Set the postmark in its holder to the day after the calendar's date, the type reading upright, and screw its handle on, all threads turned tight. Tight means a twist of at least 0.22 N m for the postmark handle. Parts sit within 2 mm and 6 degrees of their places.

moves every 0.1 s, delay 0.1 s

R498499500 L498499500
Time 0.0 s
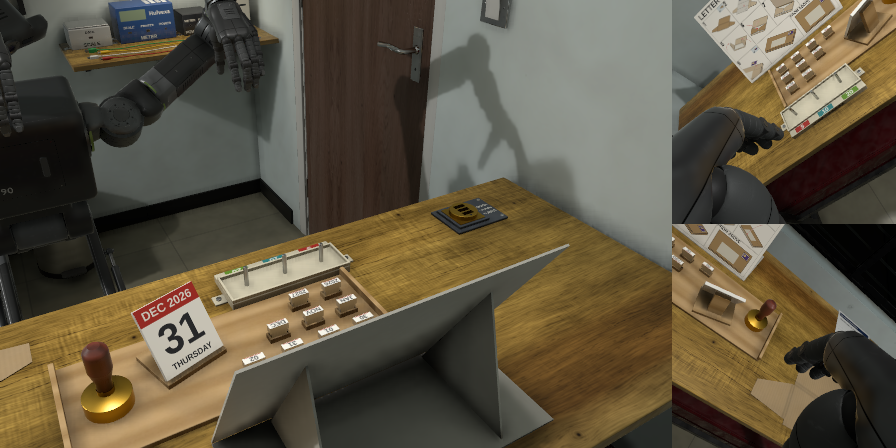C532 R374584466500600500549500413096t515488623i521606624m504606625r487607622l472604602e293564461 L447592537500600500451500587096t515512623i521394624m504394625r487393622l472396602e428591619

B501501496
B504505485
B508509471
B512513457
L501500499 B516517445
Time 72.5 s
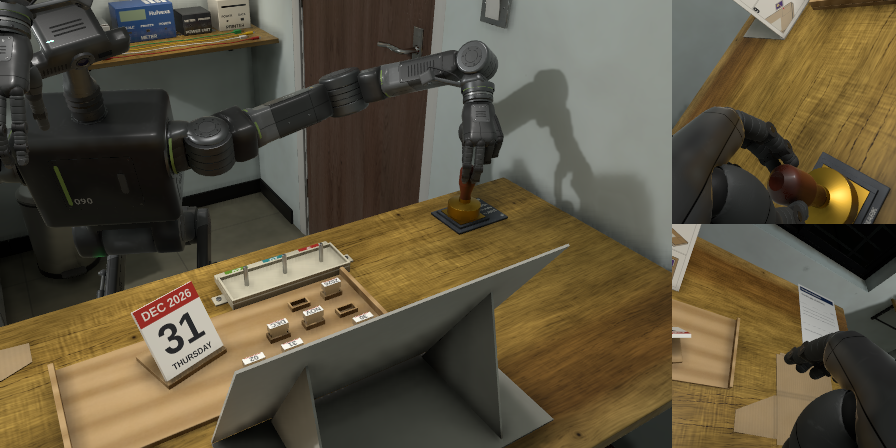C532 R394583441500600500512500401096t515488623i521606624m504606625r487607622l472604602e316564467 L566637521500600500496500600029t515475624i525431625m507431626r490457556l478458551e501612576

L498498501500454500500t500502500i500498500m500498500
L498498500499447500500t500505500i500495500m500495500r500501502l500501501
L498498500499445500500i499495500r500502504l500501504
L498499499499446500500i499497500r500504505l501502506
L498499499499447500500r500502506l501500504
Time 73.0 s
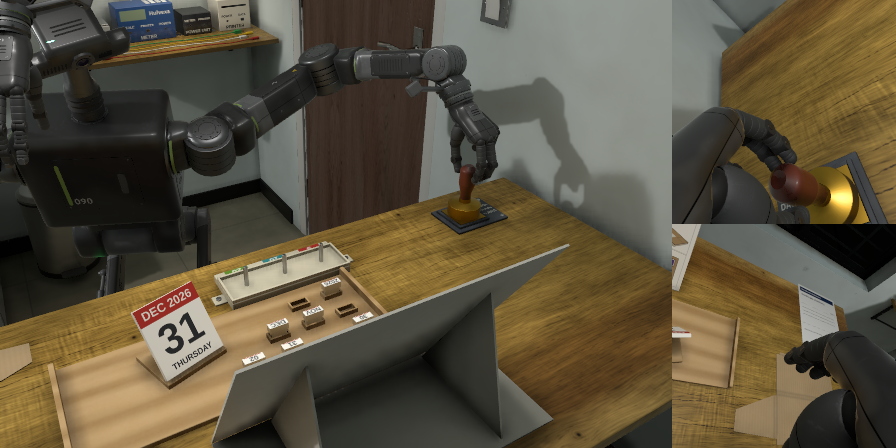C532 R393583441500600500512500401096t515488623i521606624m504606625r487607622l472604602e316564467 L566637522500600501425499566039t515480624i524425625m507425626r490458559l478459553e487596586

L499499499499447499500i500501500r500500504l500500502
L499498499499448499500r500499503l500500502e496457468
L499499499500447500500r500500502e513484471
L500499499499445500500r500500502e524501471
L500499500499445500500r500500502l501500501
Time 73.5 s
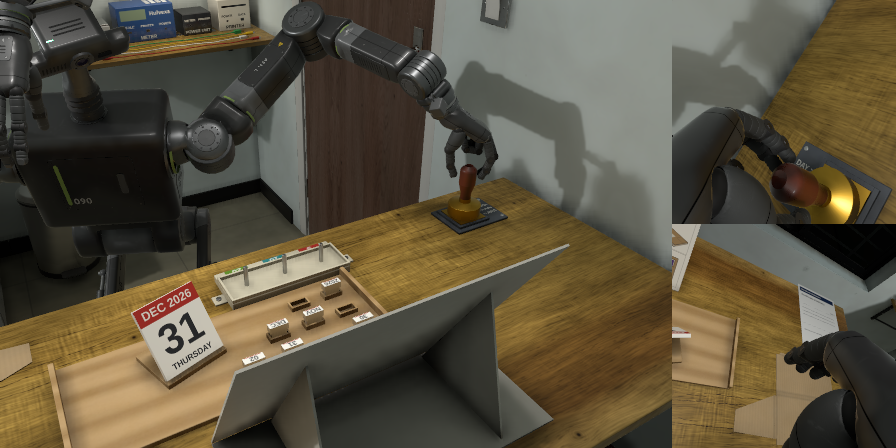C532 R393583441500600500512500401096t515488623i521606624m504606625r487607622l472604602e316564467 L566637521500600500402500482040t515480624i524426625m507425626r490460565l478460558e488581573

L500498500500444500500
L499498500500445500500
L498499500500446500500l500501501e521499449
L498500501499446500500
L499500501499446501500e520510450
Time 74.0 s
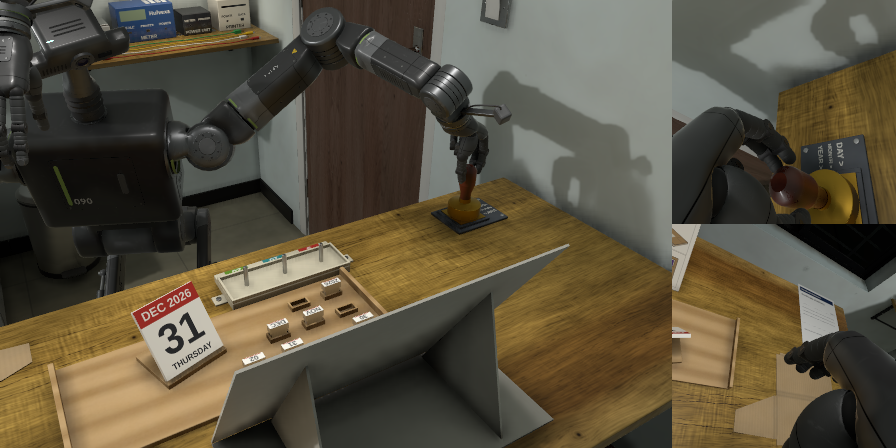C532 R393584441500600500512500401096t515488623i521606624m504606625r487607622l472604602e316564467 L566636521501600500456500410040t515480624i524426625m507425626r490460566l479461559e498579550

L499500501500445501500e516510443
L499499501500446501500e511510437
L498498500500460500500e507511452
hold
hold
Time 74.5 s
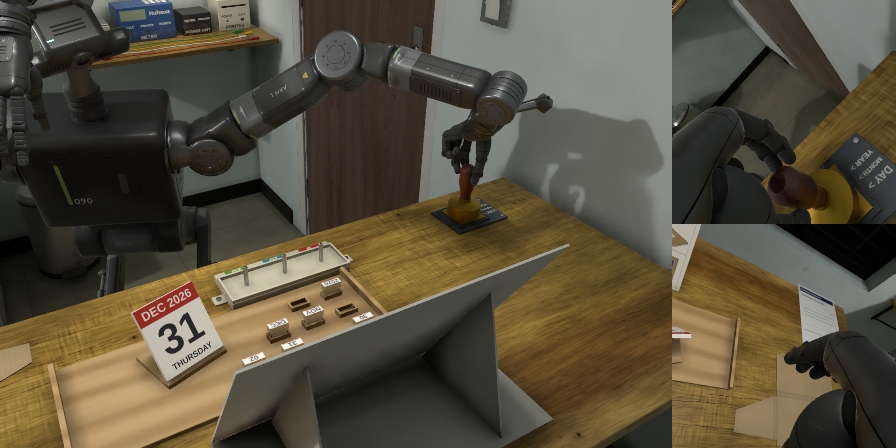C532 R394584440500600500512500401096t515488623i521606624m504606625r487607622l472604602e316564467 L566637521500600500536500407040t515480624i524426625m507425626r490460566l479461559e503583528

L499498502500500500500
hold
hold
L499499500500501500500t500497500i500504500m500505499
L498499501499502500500t500491500i500510500m500511499
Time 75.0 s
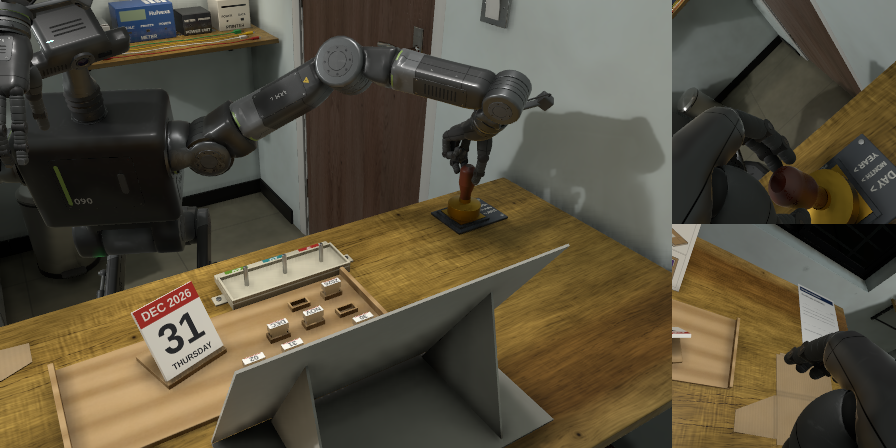C532 R394584441500600500512500401096t515488623i521606624m504606625r487607622l472604602e316564467 L566637521500600500537500407040t515480624i524426625m507425626r490460566l479461559e503584528

L498498501499506499500m500509500
L498498501500511499500t501490498i499505499m499504499r500500499l500500499
L499498501500523500500t502474491i498511496m499510495r500500497l500499498
L499499501500534500500t504460482i497518493m499517491l501500497
L499498501500546500500t504460481i498520492m499518491r500500497l501499497e480475530
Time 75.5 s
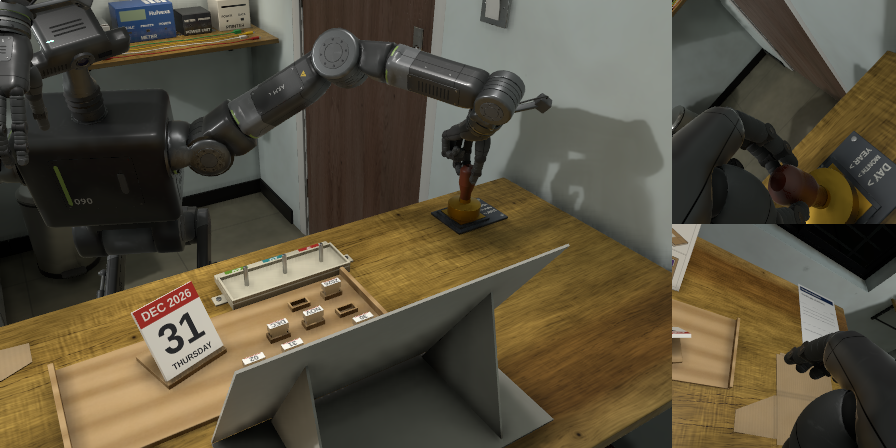C532 R394584441500600500512500401096t515488623i521606624m504606625r487607622l472604602e316564467 L566637521500600500515500401026t516473624i523432625m506433625r490460564l478460558e499578534

L499498502500553499500t504459481i498523492m499520492r500500497
L499498502500557500500t503460481r500500497l500500498
L499498502500557500500r500500497l500500498
L499498501500557500500i496521492m501519491r500500497l500499498e479497552
L499498501500557499500
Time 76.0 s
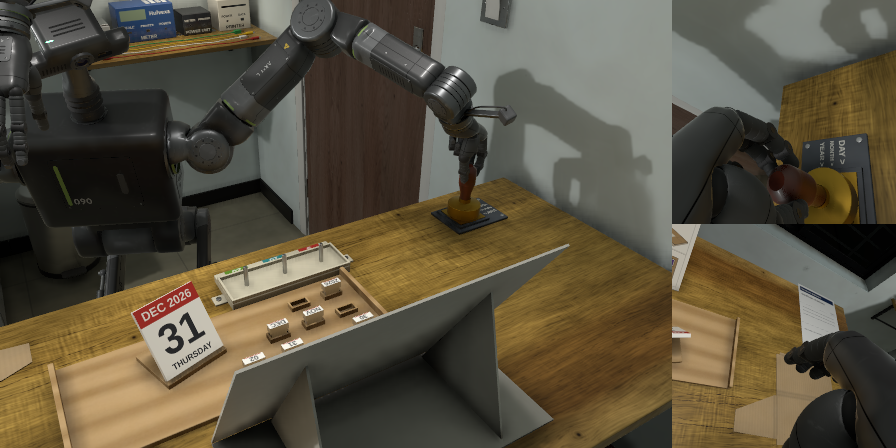C532 R393584441500600500512500401096t515488623i521606624m504606625r487607622l472604602e316564467 L566637521499600500431499428024t516473624i525434625m504434625r490460560l479460554e488570556

L499498501500558499500t503459480r500499498l500499498
L499498502500556499500
L499498502500547499500e499539548
L499498501500536499500t502460481r499499499l500499499e504540536
L500498501500531500500
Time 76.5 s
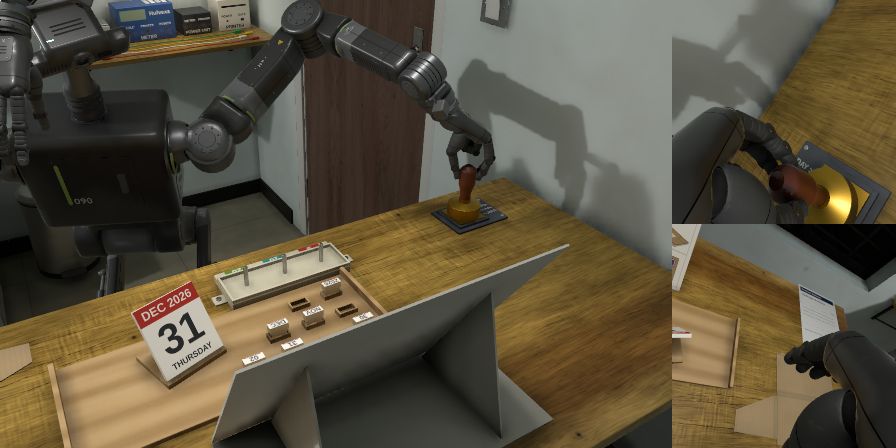C532 R394584441500600500512500401096t515488623i521606624m504606625r487607622l472604602e316564467 L566637521500600500400500510024t516472624i524433625m505434625r490459557l478459552e484584580

L500498501500529500500
L500498501500529500500r500499499
L499498501500529500500
L499498501500529500500
L499498501500529500500
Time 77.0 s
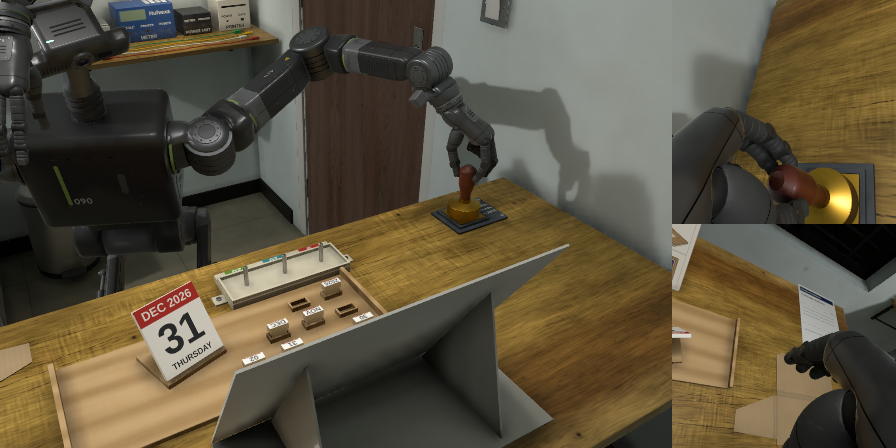C532 R393583441500600500512500401096t515488623i521606624m504606625r487607622l472604602e316564467 L566637521500600500417500556024t518472624i523433625m505434625r490458556l478458551e488599587

L499498500500523500500t499460481
L498498500500494500500
Lt495460481i498524492
hold
hold
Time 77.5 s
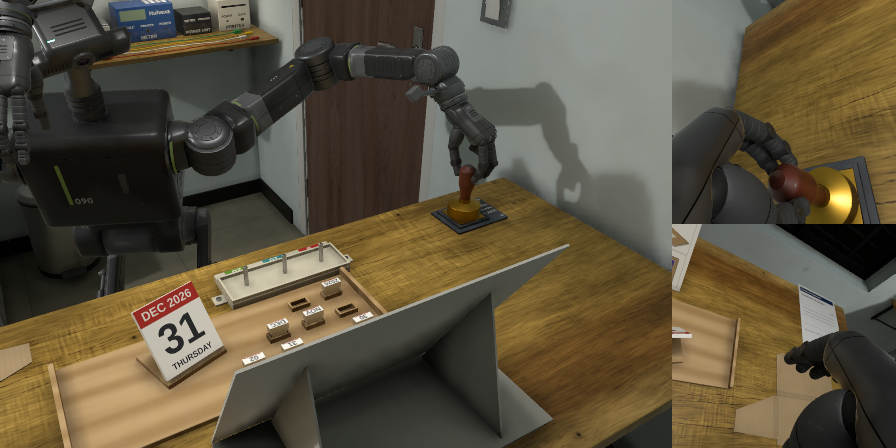C532 R393583441500600500512500401096t515488623i521606624m504606625r487607622l472604602e316564467 L566637521500600500422500563024t517472624i524432625m505433625r490457556l478458551e488600587

hold
L499498500500507500500
L499498500500512500500
L499498500500510500500t497461481i496522492m501520490
L499498500500505500500
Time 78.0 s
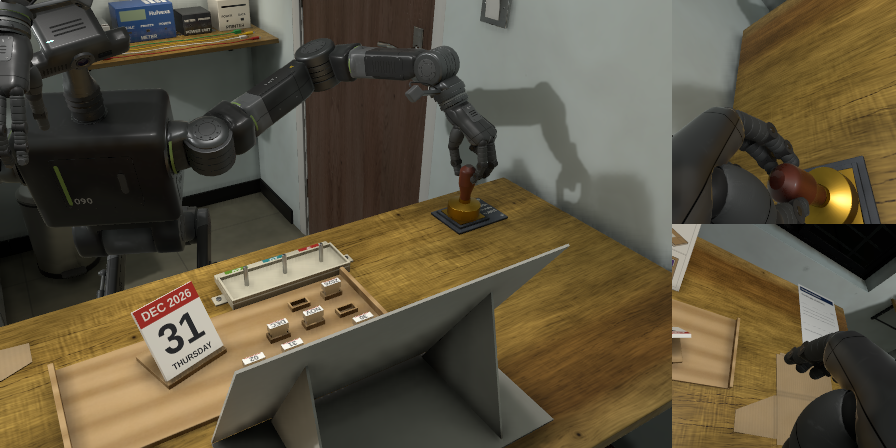C532 R394583441500600500512500401096t515488623i521606624m504606625r487607622l472604602e316564467 L566637522500600500428500570024t518472624i525433625m505434625r490457556l478458551e490602587

hold
hold
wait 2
Lt496479493i498512497m500510496
L498497500t501500500i500501500m500501500
Lt500501500i500499500m500499500
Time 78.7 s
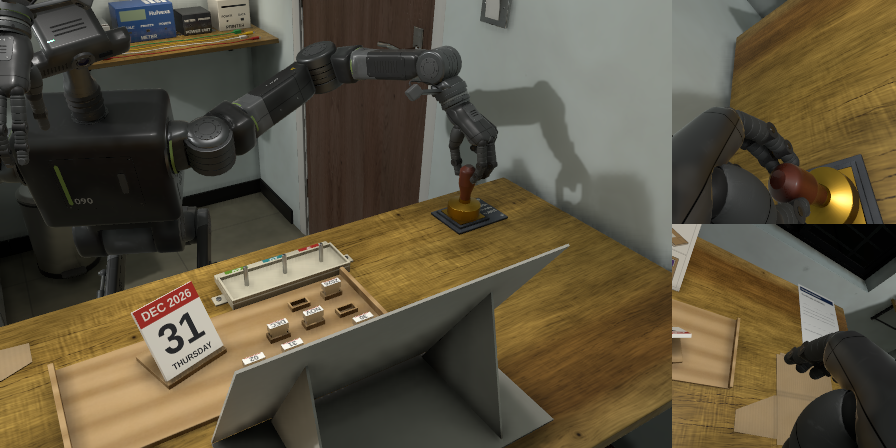C532 R394583441500600500512500401096t515488623i521606624m504606625r487607622l472604602e316564467 L566637522500600500429500571026t518473624i525432626m506433625r490457556l478458551e490602587

Lt500501500i500499500m500498500
L499497500t499501500i500498500m500498500
L499496500t499502500i500498500m500498500
L499493500t498509500i499492500m500492500r500500503l501502502
L499489501t498514500i499488500m500487500r500501504l500501503
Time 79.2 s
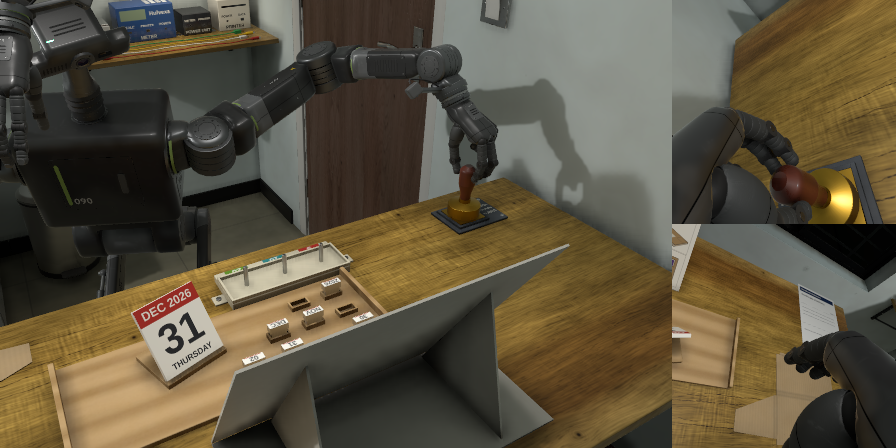C532 R393583441500600500512500401096t515488623i521606624m504606625r487607622l472604602e316564467 L566636521500600500430500571035t518478624i525427626m506428625r490458557l478458552e490602587

L497478501t498516500i499484500m500484500r500503504l501502505
L494467501t498514500i499486500m500486500r500501505l500501504
L484458502t499509500i499492500m500492500r500501505
L474455504r500500504l500500502
L461462506e485496513
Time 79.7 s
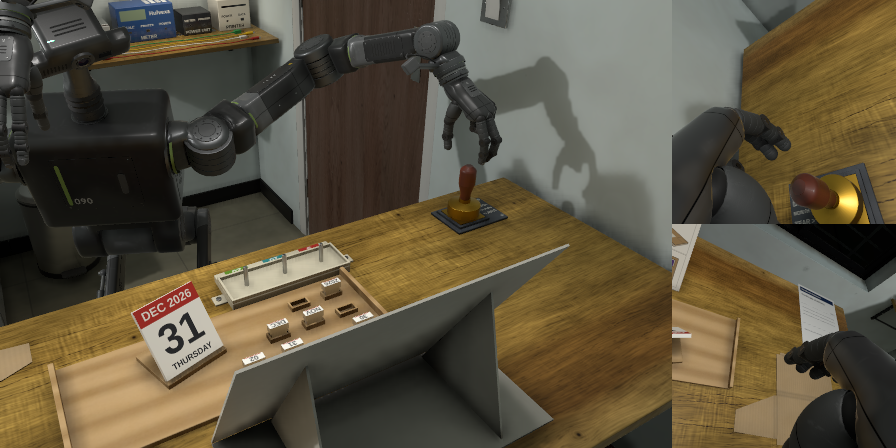C532 R394583441500600500512500401096t515488623i521606624m504606625r487607622l472604602e316564467 L561620522500600500430500571072t515497624i524409626m506409626r490460565l478460557e487597586

L456475507l500500502e489513517
L461487507r500500501e494523516
L473494505e499520510
L485498502l501501501e501512505
Le501505501
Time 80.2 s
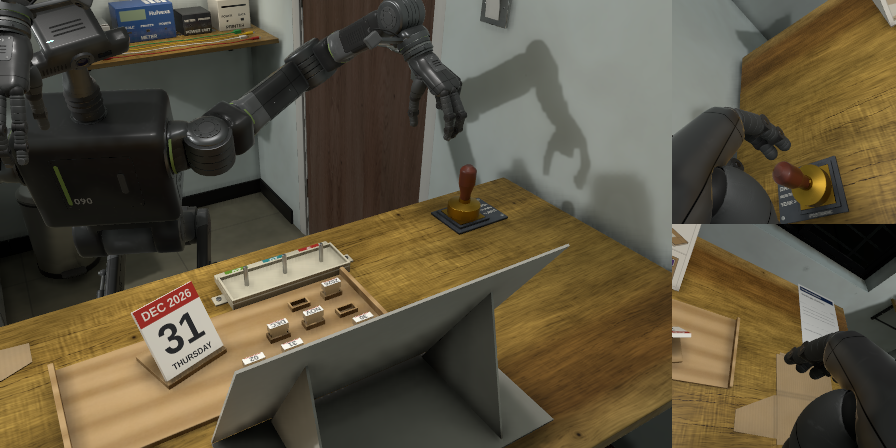C532 R394583441500600500512500401096t515488623i521606624m504606625r487607622l472604602e316564467 L545613525500600500430500571073t515497624i524409626m506409626r490460566l478461559e484603593

hold
hold
hold
hold
hold
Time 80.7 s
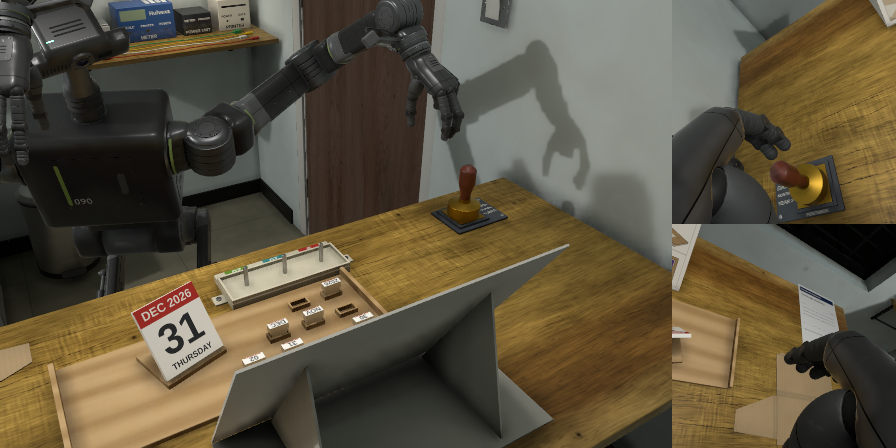C532 R393583441500600500512500401096t515488623i521606624m504606625r487607622l472604602e316564467 L545613525500600500430500571073t515497624i524409626m506409626r490460566l479461560e484604593

hold
hold
hold
hold
hold
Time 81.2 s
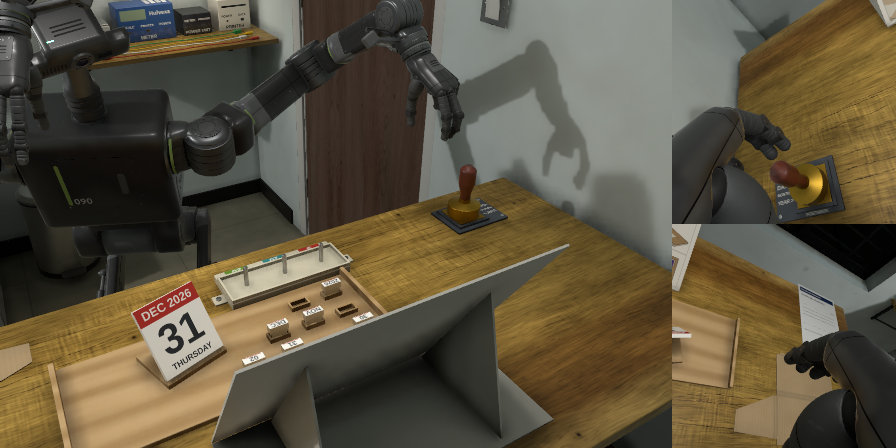C532 R393583441500600500512500401096t515488623i521606624m504606625r487607622l472604602e316564467 L545613525500600500430500571073t515497624i524409626m506409626r490460566l479461560e484604593

done
